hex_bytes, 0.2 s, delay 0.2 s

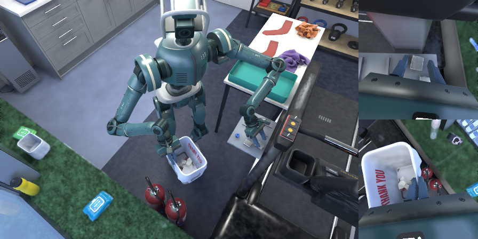R -43 966 394, 25 88 -40, -85 0 -53, 5. L 432 1041 537, 47 75 -46, -70 1 -71, 50. Base. Camera 1990, -1 83 55, 100 2 0

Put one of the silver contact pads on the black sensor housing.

800800800800800800F5A7CC8068448008008008AC800800800
